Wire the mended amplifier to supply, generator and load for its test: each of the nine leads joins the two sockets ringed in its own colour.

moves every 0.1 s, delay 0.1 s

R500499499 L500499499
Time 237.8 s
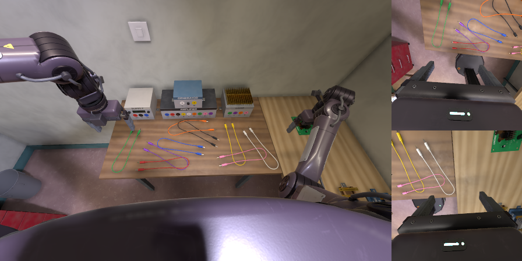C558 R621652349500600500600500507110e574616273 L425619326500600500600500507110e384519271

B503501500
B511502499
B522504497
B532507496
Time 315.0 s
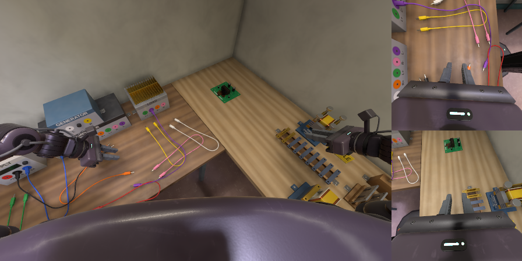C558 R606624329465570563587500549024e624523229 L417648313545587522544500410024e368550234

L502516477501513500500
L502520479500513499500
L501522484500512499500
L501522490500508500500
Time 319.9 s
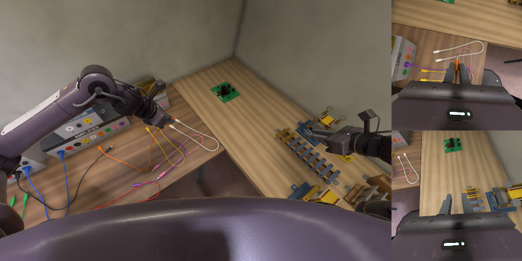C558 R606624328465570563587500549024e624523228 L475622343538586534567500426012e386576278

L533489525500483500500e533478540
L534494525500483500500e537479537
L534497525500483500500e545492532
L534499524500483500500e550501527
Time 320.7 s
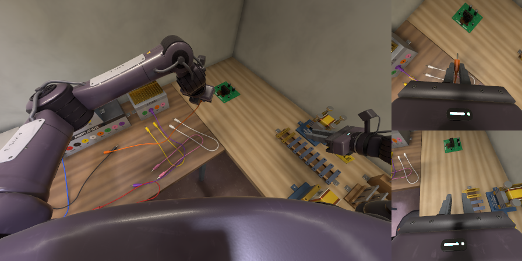C558 R605624328465570563587500549024e623522228 L505618367515587547595500469012e423566306

L502515519501483499500
L477523511500483500500
L461526504500483500500
L457523499500483499500
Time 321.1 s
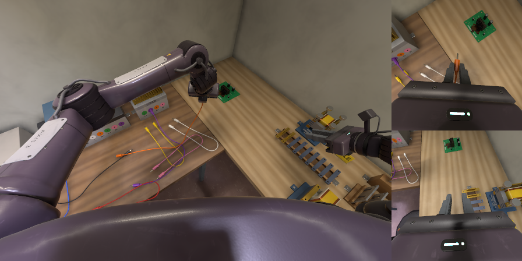C558 R605624328465570563587500549024e622522228 L503626375502587550600501495012e434567308

L457522496500484500500
L458522495500484500500e484509494
L459522495500483500500e485508494
L458522495500483500500e486509493
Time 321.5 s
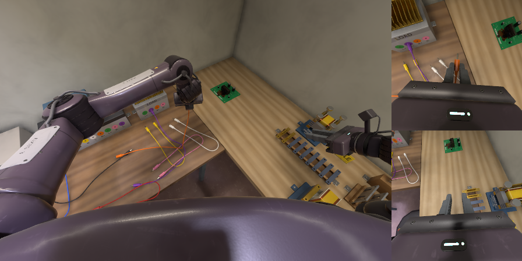C558 R606624328465570563587500549024e623522228 L485637373490586549598500520012e426573305

L458522496500483500500
L458523497500483500500
L459524500500484500500
L460526502500486500500
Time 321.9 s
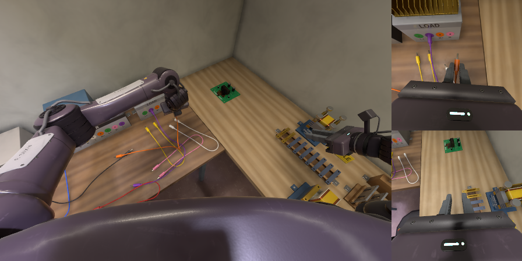C558 R606624328465570563587500549024e623523228 L467647372477587545589500545012e420577301

L467526507500490500500
L474524512500495500500
L483520513500498500500
L489515511
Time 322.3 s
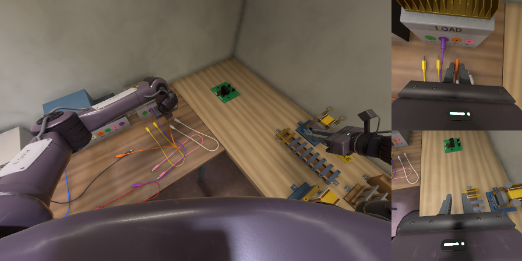C558 R606624328465570563587500549024e623523228 L453659376472587541583501556012e417580299

L495508506
hold
hold
hold
